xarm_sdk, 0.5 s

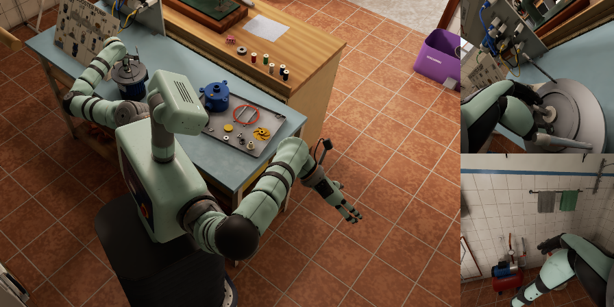R 368 -391 480, 68 -20 -71, -26 -96 2, 81, tips 13 -10 103, 18 89 104, 3 90 105. L 166 751 164, 0 0 -100, -40 -92 0, 35, tips 13 -15 104, 20 -64 105, 5 -63 105. Base. Camera -208 -745 1438, 32 53 -79, 86 -51 1
right.set_servo_cartesian([368.3, -391.4, 480.3, 178.6, -44.9, -14.4])
right.set_gripper_position(850)
right.move_thumb(12.6, -10.3, 103.3)
right.move_index(17.8, 89.0, 104.3)
right.move_middle(3.4, 89.7, 105.3)
left.set_servo_cartesian([166.4, 751.4, 163.9, -179.9, 0.0, -23.7])
left.set_gripper_position(371)
left.move_thumb(12.5, -15.5, 104.2)
left.move_index(19.8, -63.5, 105.0)
left.move_middle(4.9, -63.1, 104.8)
base.move(0.0, 0.0, 0.0)

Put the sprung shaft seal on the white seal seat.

right.set_servo_cartesian([368.0, -391.9, 480.2, 178.7, -44.8, -14.4])
left.set_servo_cartesian([204.7, 714.0, 253.2, -169.8, 2.0, -30.3])
left.set_gripper_position(357)
left.move_thumb(12.3, -16.4, 104.2)
left.move_index(19.5, -62.9, 105.0)
left.move_middle(4.9, -62.5, 104.8)
base.move(0.0, -0.1, 0.0)
